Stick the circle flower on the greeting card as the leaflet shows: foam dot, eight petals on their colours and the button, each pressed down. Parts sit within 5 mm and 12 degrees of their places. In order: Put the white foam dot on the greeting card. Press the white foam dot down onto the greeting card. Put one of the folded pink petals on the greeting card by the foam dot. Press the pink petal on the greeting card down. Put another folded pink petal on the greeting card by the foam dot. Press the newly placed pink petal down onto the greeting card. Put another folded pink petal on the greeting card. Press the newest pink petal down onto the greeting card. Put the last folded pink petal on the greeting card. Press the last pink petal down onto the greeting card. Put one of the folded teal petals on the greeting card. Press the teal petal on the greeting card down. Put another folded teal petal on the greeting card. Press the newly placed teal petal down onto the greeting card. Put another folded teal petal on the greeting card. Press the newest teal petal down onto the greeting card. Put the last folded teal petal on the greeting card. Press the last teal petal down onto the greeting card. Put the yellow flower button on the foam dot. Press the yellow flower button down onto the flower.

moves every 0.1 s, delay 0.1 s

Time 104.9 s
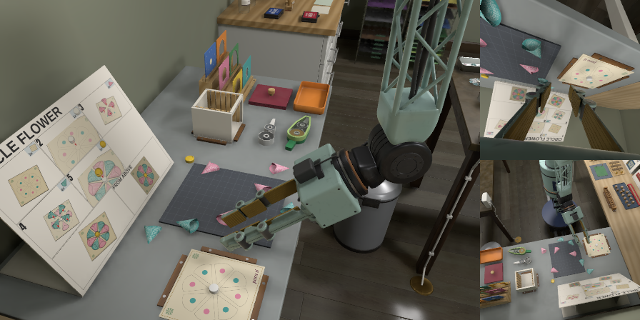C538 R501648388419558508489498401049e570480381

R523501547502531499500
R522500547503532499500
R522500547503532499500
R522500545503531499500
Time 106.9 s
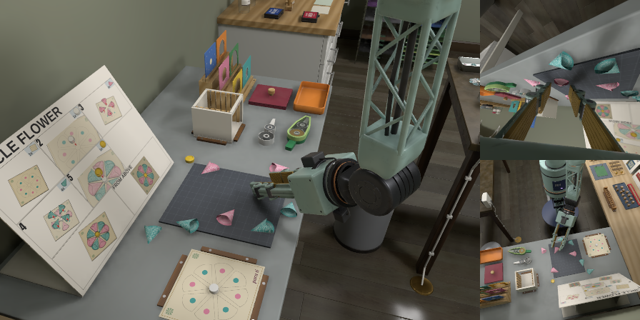C538 R518657426451559564421500439049e560489372

hold
hold
R500500500500500500484
hold
hold
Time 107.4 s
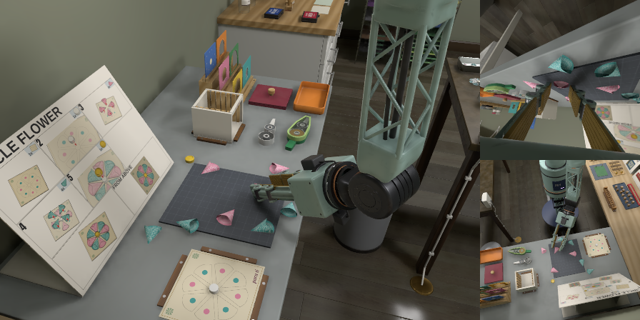C538 R518658426450558564421500439049e560490372

hold
hold
hold
R500499500
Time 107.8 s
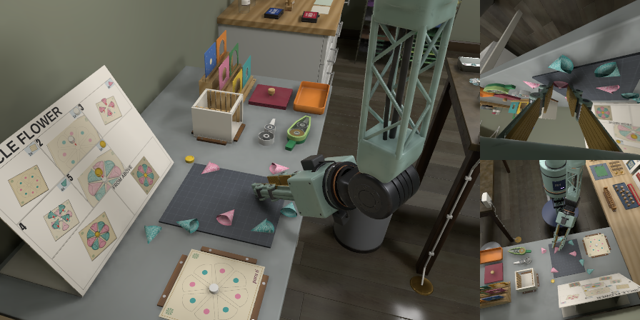C538 R518658426450558564421500439038e560490372

R500496500500500500494
R500493499
R499487496
R498482491500498500500
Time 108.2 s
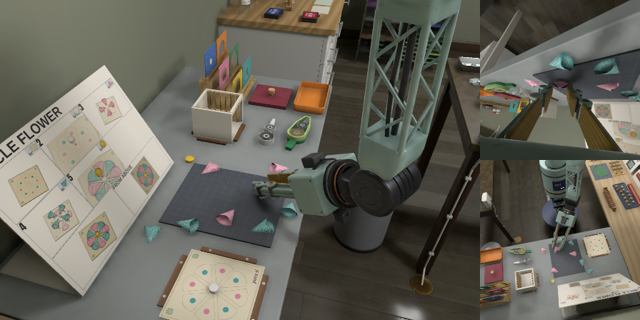C538 R518654425450558564421500439037e562487371

R496483478500494500500
R494487464500491500500
R491492453500488500500
R489497447500486500500
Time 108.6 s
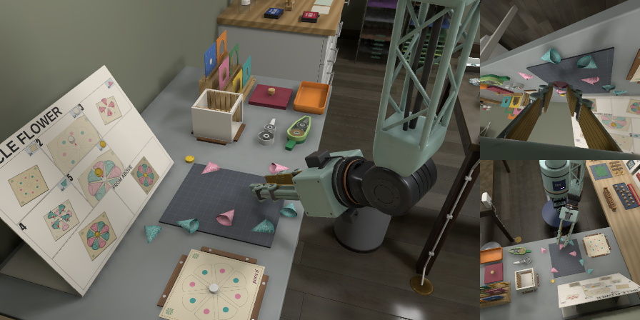C538 R516648411443558558429501430037e565481362

R488500445499485501500
R489500445499485501500
R490500445499484500500
R488501444499484500500
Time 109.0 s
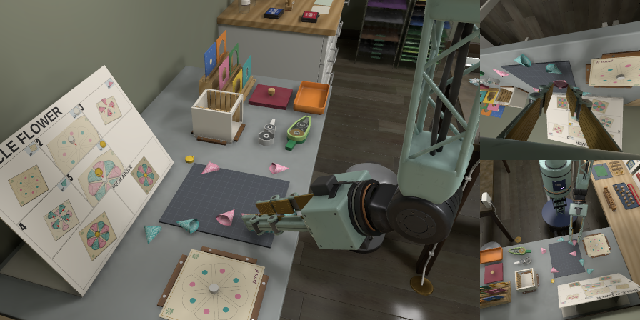C538 R511648387432558545445501416037e564481349

R488503445499484500500
R489505445499484500500
R490508451498486500500
R491510459498488500500
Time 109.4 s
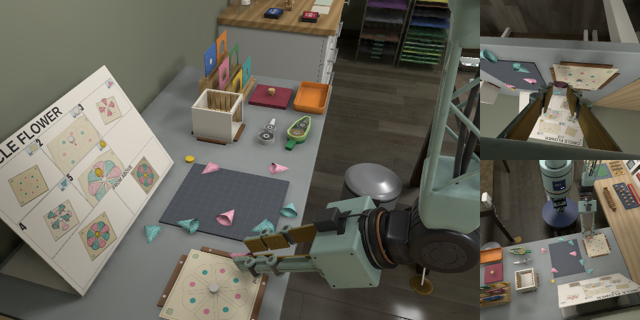C538 R506650364425558531463501407037e562483338

R494509473499491500500
R497506486499494501500
R499503495
hold
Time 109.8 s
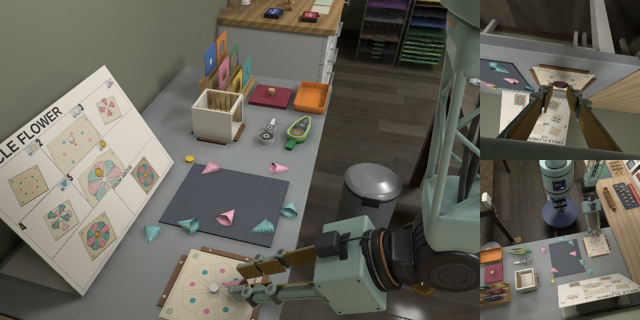C538 R505653356422558524471500404037e560486335

hold
hold
R500506500500501499500
R500512499
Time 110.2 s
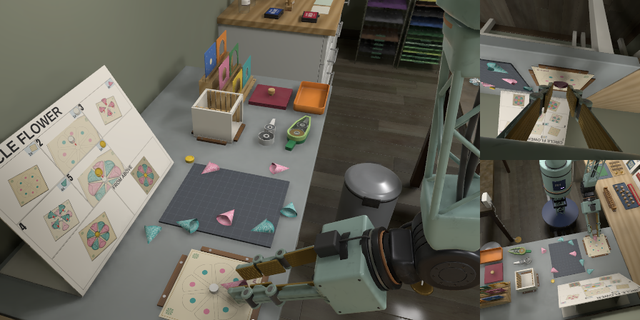C538 R505653356422558523472500404037e560486336

R499513499500501500500
R500510500
R501506500500501500500
R500503500500501500510
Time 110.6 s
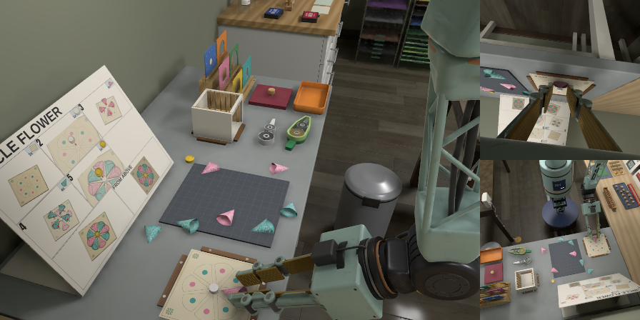C538 R504658355423558524470500405037e556491334

R500501500500500500508
hold
hold
R500499500
R500494500
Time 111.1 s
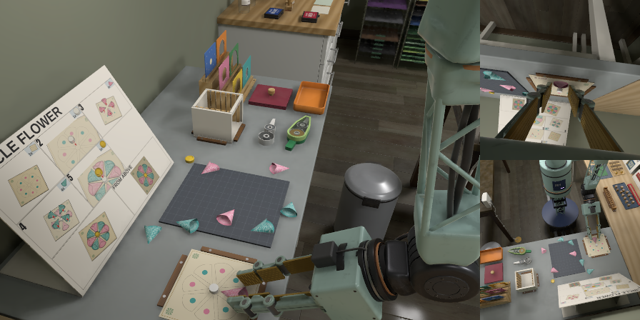C538 R504658355423558524470500405045e556492334

R500489501
R501490507
R500494513
R500499518
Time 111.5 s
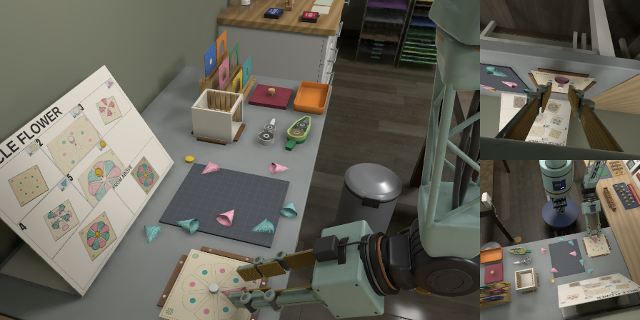C538 R505655357423558524470500405045e558487337

R500502518
R500505511
R500506504
R500505500
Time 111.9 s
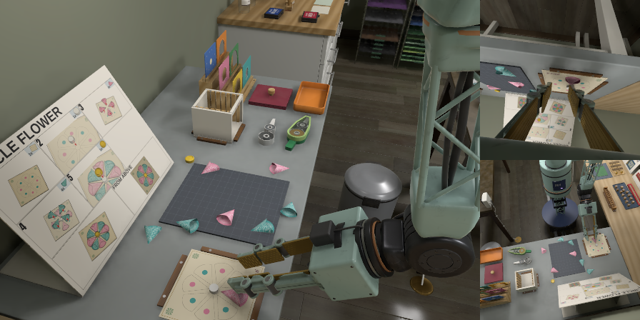C538 R505656363423559524470500405045e557489343

R500504500
hold
hold
R500499500
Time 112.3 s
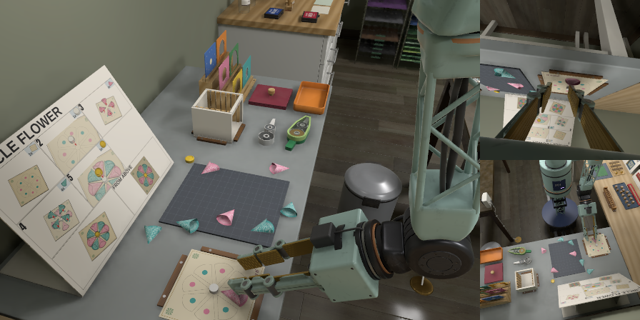C538 R505656363422558524470499405045e557490343

R500494501
R501486504
R502482510500499500504
R506484524500497500500
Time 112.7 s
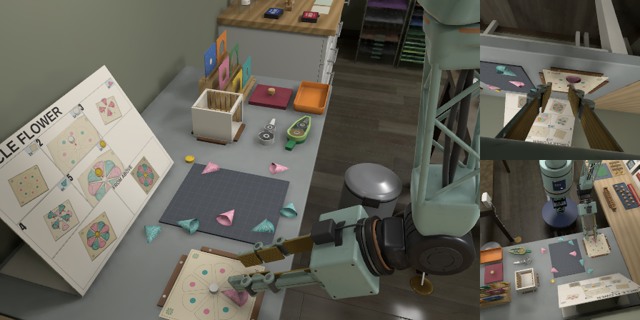C538 R505652364422558524470500404045e561484345

R509488538500495500500
R511493544500494500500
R512497544499493500500
R511499544499493500500
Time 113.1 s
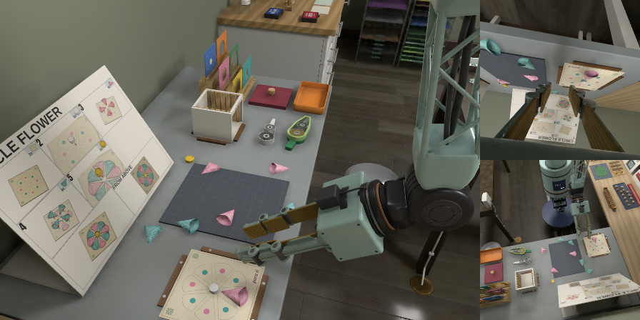C538 R508648378421558520476501403049e565481362

R511499544499493500500
R511499543500493500500
R511500545500494501500
R512500545499494500500
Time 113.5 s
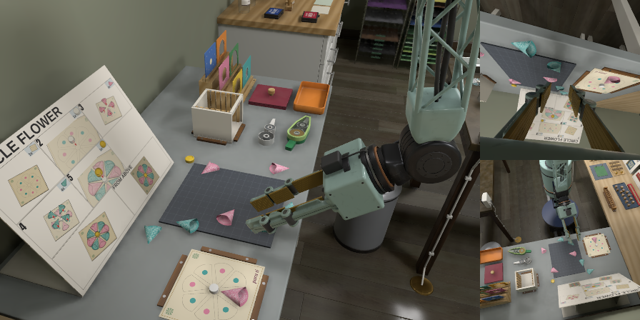C538 R514647399420559512486501401049e576480395

R512500546499493500500
R513499548499493500500
R513501549499493500500
R513500552500493500500
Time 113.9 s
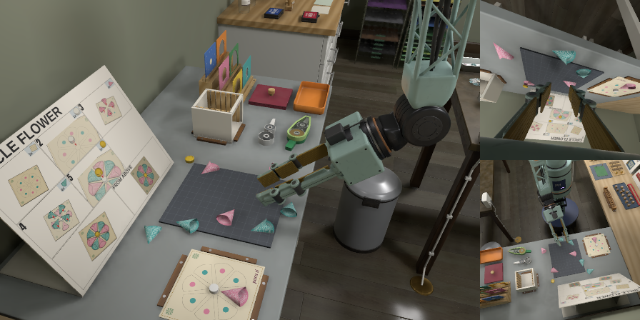C538 R519648419419559504495500400049e590480418

R514500555500493500500
R513501554499493500500
R513502550499493500500
R510503539500495500500
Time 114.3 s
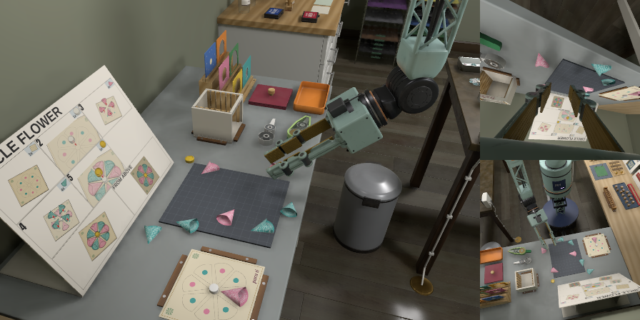C538 R525648443419558495506500400049e606482438

R506502523501497500500
R502502510
hold
R500500500
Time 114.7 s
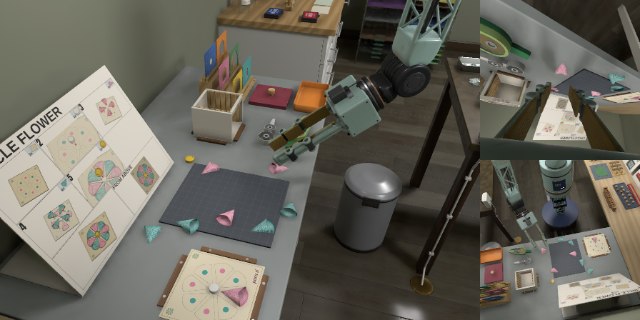C538 R527649452419558491511500401049e609484442

hold
hold
R498508500
R496516500
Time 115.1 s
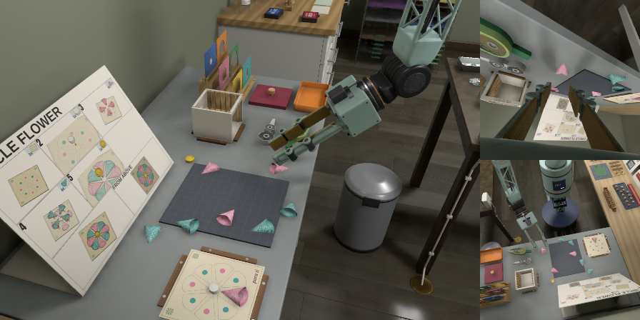C538 R527649452419558491511500401049e609484442

R495521500
R497520500
R498514501
R500507500500500500483
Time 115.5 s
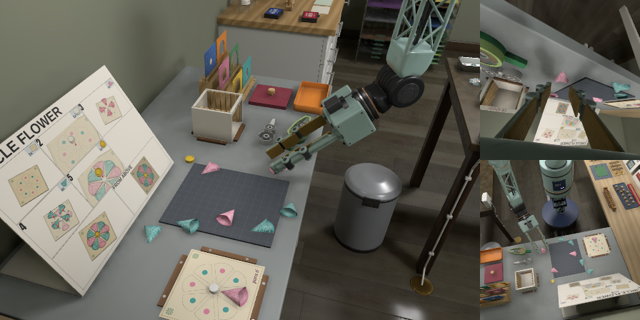C538 R526657452419558491511500401049e605491445

hold
hold
hold
hold
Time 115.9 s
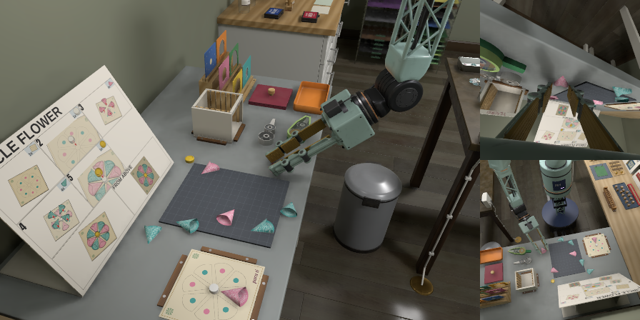C538 R526659452419558491511500401038e605493446

hold
hold
R499497500
R499492500
R498484496500501499500
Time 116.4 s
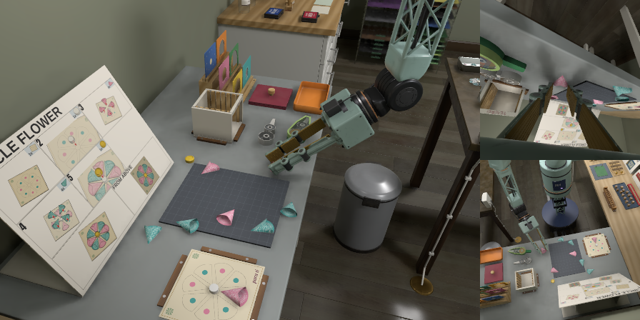C538 R525657452419558491511500401038e605491445

R496479491
R489481478500503500500
R482486467500504500500
R475492456500506500500
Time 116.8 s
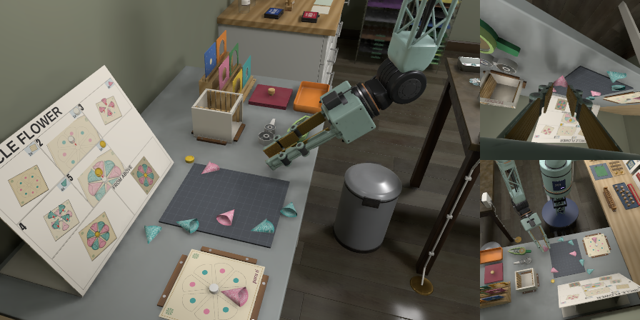C538 R521649443419559494507500400038e602483435

R473496450500507500500
R473499449500507501500
R474500450501506501500
R474500452501506500500
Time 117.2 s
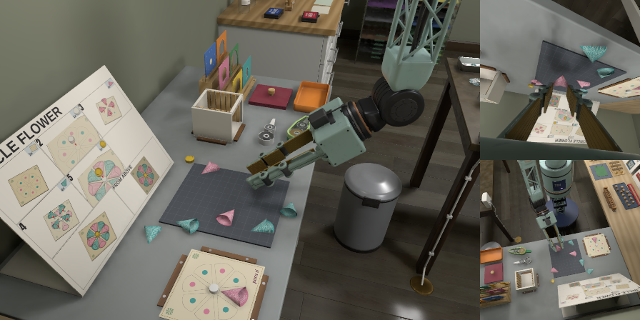C538 R509648422419558502497500400038e586481414

R474501452500506500500
R474500453500506500500
R474500453500506500500
R475500452501506500500
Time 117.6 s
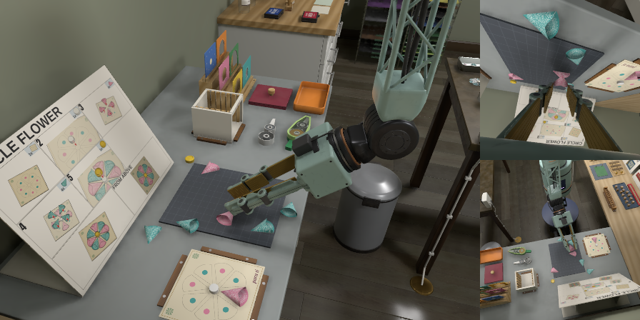C538 R498648401420559509488500401038e573481390

R475499452501506501500
R474500452501506501500
R473503452500507500500
R474505452500507500500
